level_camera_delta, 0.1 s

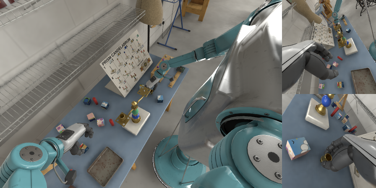R 51 844 591, 0 100 0, -89 0 -46, 19, tips 15 30 124, 24 64 125, 6 64 125. L -214 513 140, 0 100 0, -21 0 -98, 40, tips 15 -19 124, 24 -74 126, 6 -74 125. Base. Camera 875, -2 83 56, 100 3 0

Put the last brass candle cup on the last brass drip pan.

R500493500500500500485t501515496i499492498m500493498 L500500500500500500501t500500500i500500500m499501500 B500500500
